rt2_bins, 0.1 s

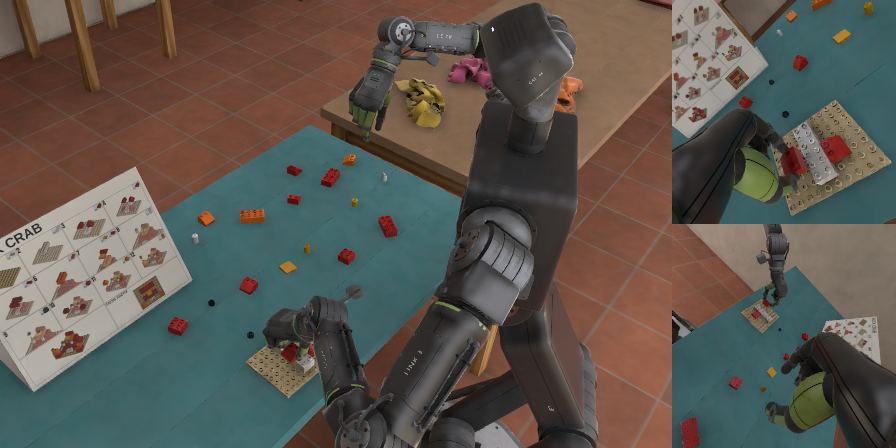R 328 -290 336, 1 0 -100, 26 97 0, 25, tips 15 19 124, 15 75 125, 7 44 74, -10 40 66, -21 39 59. L 377 152 74, 0 -1 -100, -89 46 0, 15, tips 15 -26 124, 15 -68 125, 6 -45 63, -10 -43 56, -22 -42 51. Base. Camera 95 977 1164, 18 -74 -65, -96 -27 4

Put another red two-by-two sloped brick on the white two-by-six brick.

0 129 128 128 128 128 128 188 128 128 128 128 128 128 128 128 128 128 128 128 128 128 128 129 128 128 128 128 128 255 128 128 128 128 128 128 128 128 128 128 128 128 128 128 128 128 128 128
